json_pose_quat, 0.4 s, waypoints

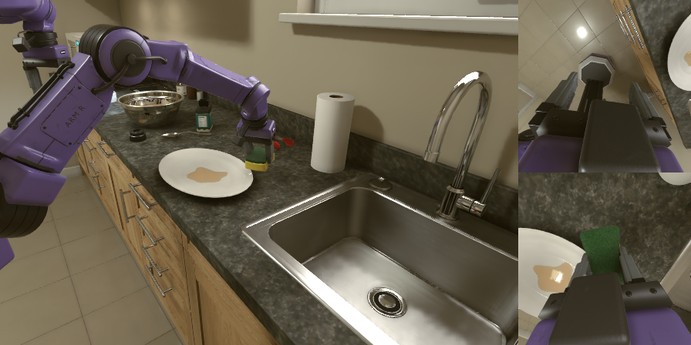R 571 -575 985, 35 -7 -93, -19 -98 0, 51. L 494 -35 1158, 0 0 -100, 0 -100 0, 94. Camera -273 -684 1364, 88 12 -45, 14 -99 2
{"right": {"position": [0.571, -0.575, 0.985], "rotation": [0.018, 0.979, -0.096, 0.180], "gripper": 0.051}, "left": {"position": [0.494, -0.035, 1.158], "rotation": [0.000, -1.000, 0.000, 0.000], "gripper": 0.094}}

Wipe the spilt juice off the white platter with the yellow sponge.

{"right": {"position": [0.549, -0.530, 0.983], "rotation": [0.046, 0.947, -0.265, 0.174], "gripper": 0.049}}
